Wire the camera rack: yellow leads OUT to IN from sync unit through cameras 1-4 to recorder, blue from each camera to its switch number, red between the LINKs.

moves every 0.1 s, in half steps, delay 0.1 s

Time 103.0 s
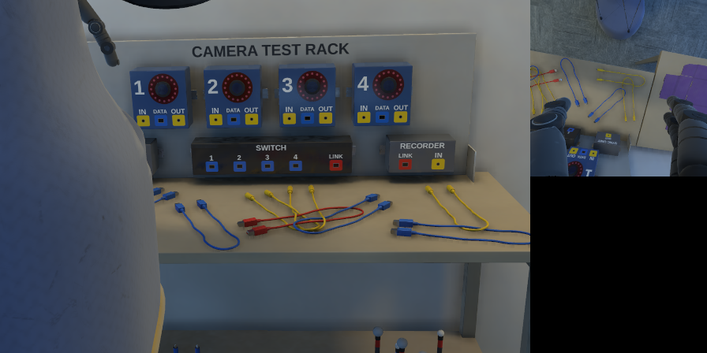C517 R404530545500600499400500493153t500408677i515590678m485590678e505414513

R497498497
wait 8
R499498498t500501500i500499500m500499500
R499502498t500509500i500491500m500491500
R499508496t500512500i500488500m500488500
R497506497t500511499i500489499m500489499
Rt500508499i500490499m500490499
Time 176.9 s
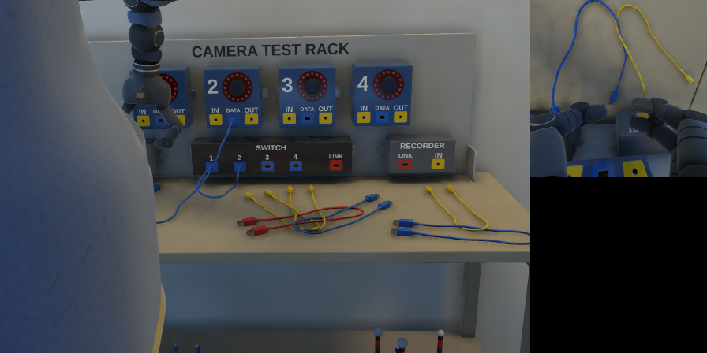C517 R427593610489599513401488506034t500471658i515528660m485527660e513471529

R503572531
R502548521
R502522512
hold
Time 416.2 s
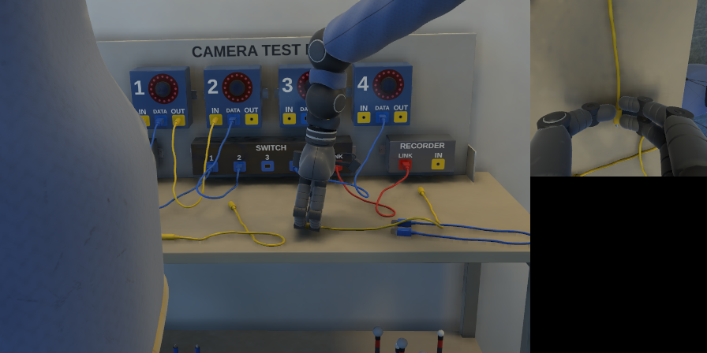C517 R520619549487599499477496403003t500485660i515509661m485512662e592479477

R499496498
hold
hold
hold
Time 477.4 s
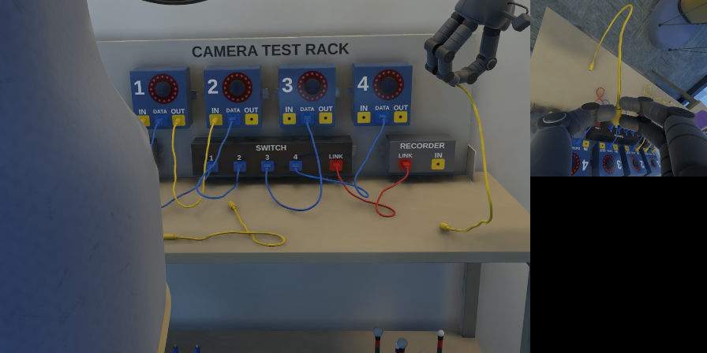C517 R581543529463591517416476451003t500485660i515509660m485511662e618477406

R499506524499508503500
R500506522499508503500
R499504513
R498500505500504500500
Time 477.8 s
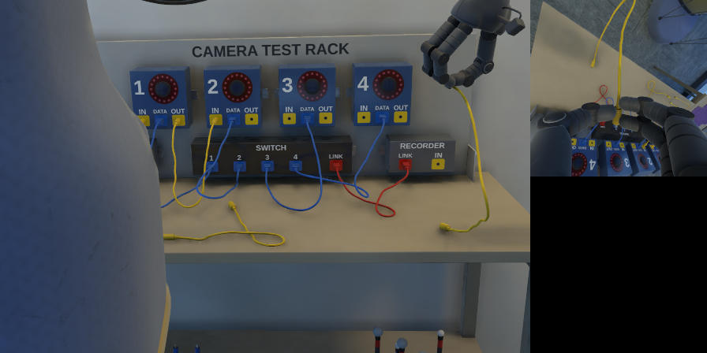C517 R582545534463591518414474456003t500485660i515509660m485511662e618480410

R496500501
R499500503
R497500503500502500500
R497498503
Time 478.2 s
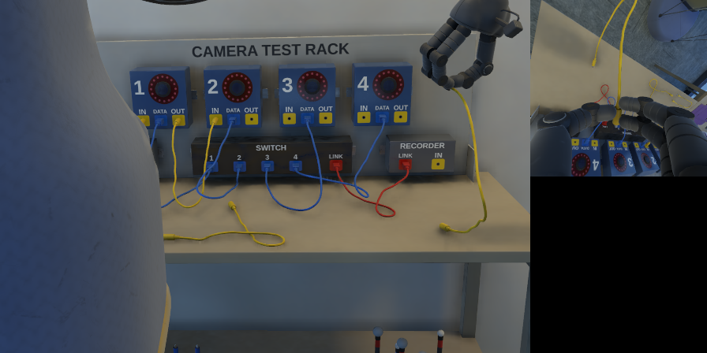C517 R582546535463591519413474457003t500485660i515509660m485511662e618480411

R497498503
R499496503500502500500
R499496503
R499498503e498500505
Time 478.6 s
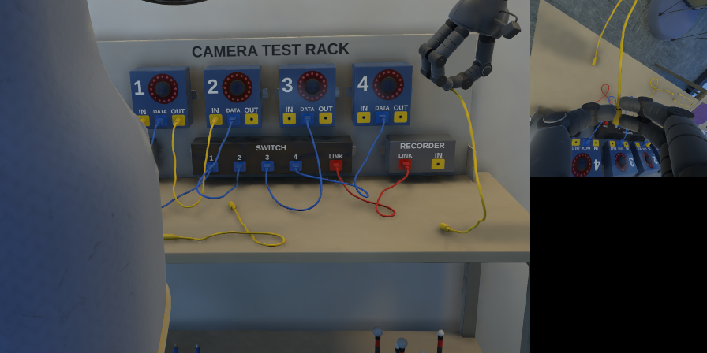C517 R582546537463591519413473459003t500485660i515509660m485511662e617481412

R497500503500502500500e498502507
R497498503e499504509
R497498503e499506509
R497498503
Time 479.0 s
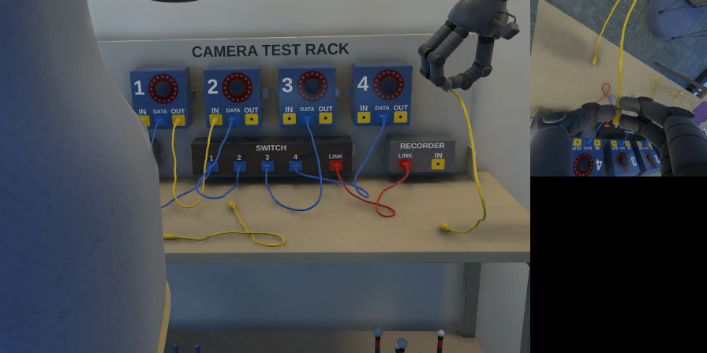C517 R582547538463591519412473460003t500485660i515509660m485511662e617481413

R497500503498502501500
R497500503
R497498503
R497498503500502500500
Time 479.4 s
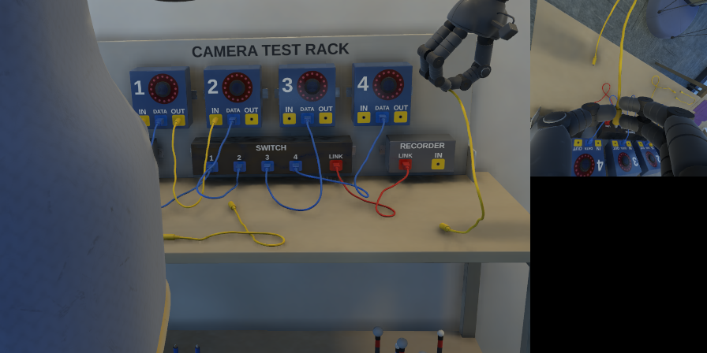C517 R582547539463591519412472461003t500485660i515509660m485511662e617482415

R499498503
R499498503
R497498503500502500500
R497500503
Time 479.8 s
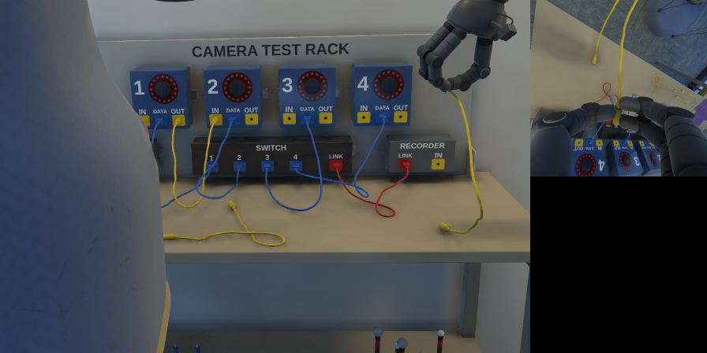C517 R582548540463591519412472462003t500485660i515509660m485511662e617483416

R497500503
R499498503500502500500
R497498503
R497498503500502500500
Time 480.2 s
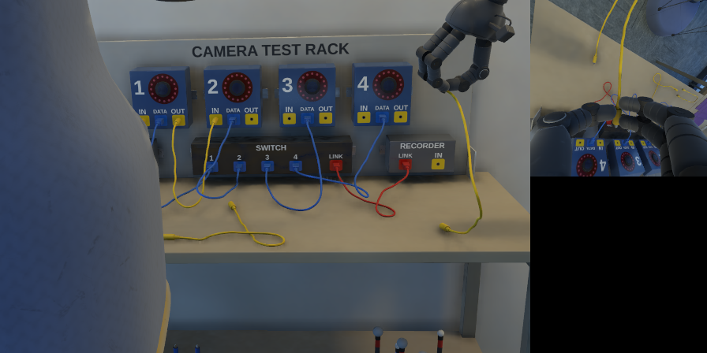C517 R582548542463591519411472463003t500485660i515509660m485511662e617483417

R497498503
R497498503500502500500
R497500503
R499498503
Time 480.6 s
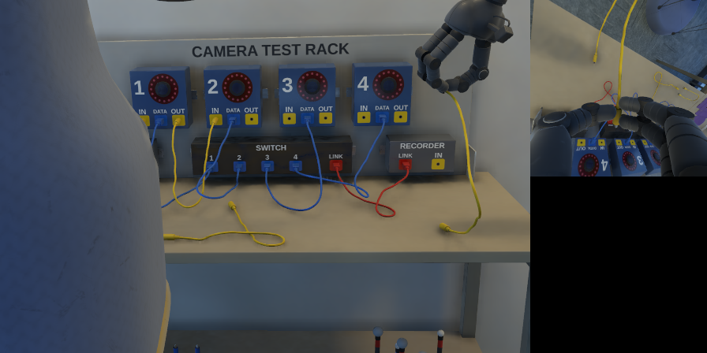C517 R582549543463591520411472464003t500485660i515509660m485511662e616484418

R499498503500502500500
R497498503
R497498503
R497498503500502500500
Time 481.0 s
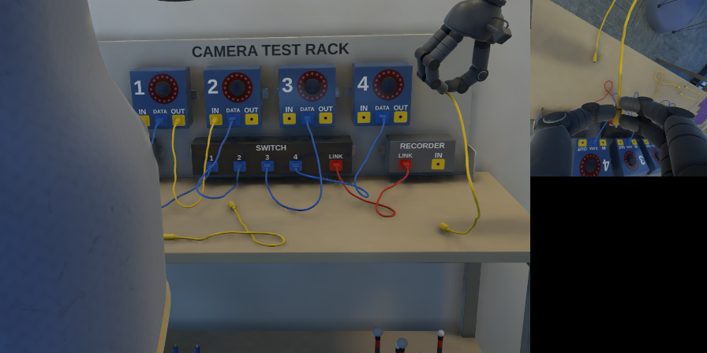C517 R582549544463591520411471465003t500485660i515509660m485511662e616485419

R499498503
R499498503498502501500
R497498503
R497498503
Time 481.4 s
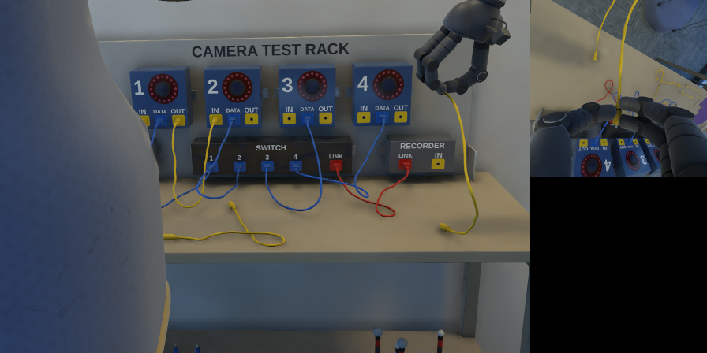C517 R582550545463591520410471466003t500485660i515509660m485511662e616485420

R499500503500502500500
R499498503
R497498503500502500500
R497500503
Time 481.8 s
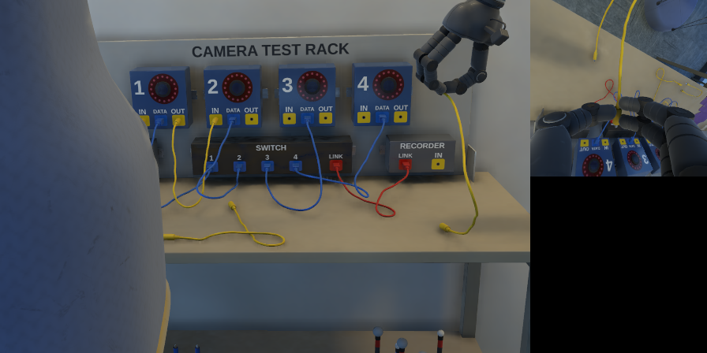C517 R582550546463591520410470467003t500485660i515509660m485511662e616485421

R497504514497504499500
R495514536495510498500
R493520554492514497500
R495524558490516495500e482488569
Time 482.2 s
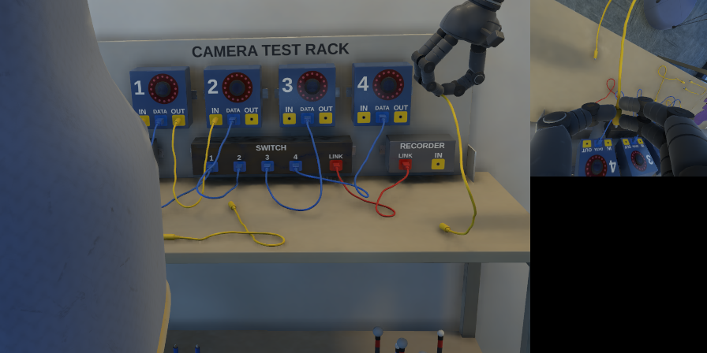C517 R581552551464591519409470471003t500485660i515509660m485511662e615486426

R494528567490518495500e477486578
R491540587489522494500e465496604
R488550608486524492500e452496624
R484556614489522494500e444484627
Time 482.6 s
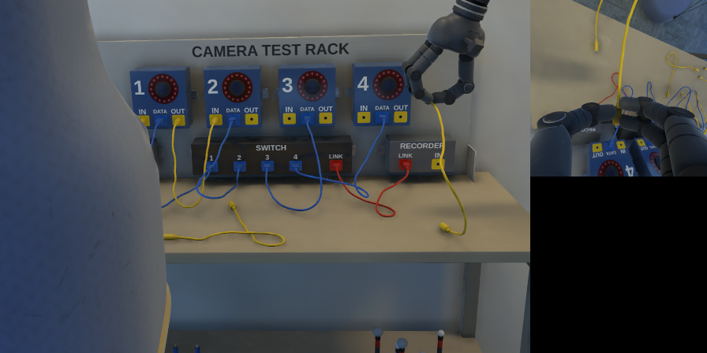C517 R581559565468593516406470485003t500485660i515509660m485511662e610485443

R485556615493518494500
R482554614498510494500
R489556599
R496538583501502497500e430458596
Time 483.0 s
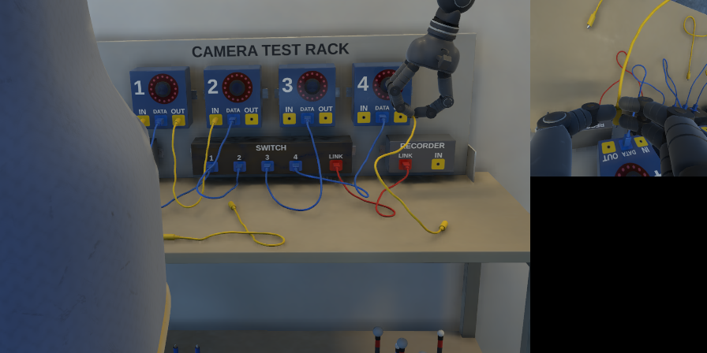C517 R578572589473595513404473499003t500485660i515509660m485511662e597483469

R501524562
R504508550
R500504532
R498500511
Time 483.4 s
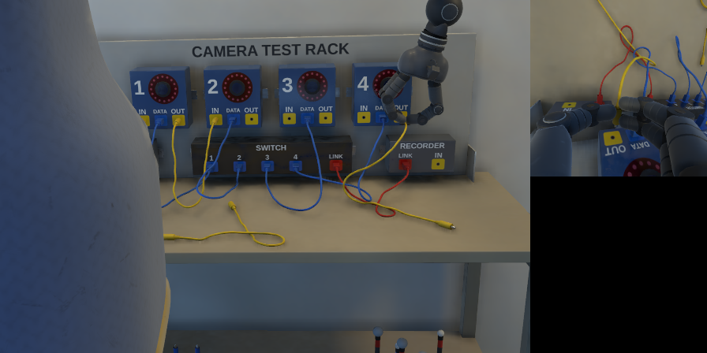C517 R578578605473595513404473499003t500485660i515509660m485511662e585478485

hold
hold
hold
hold
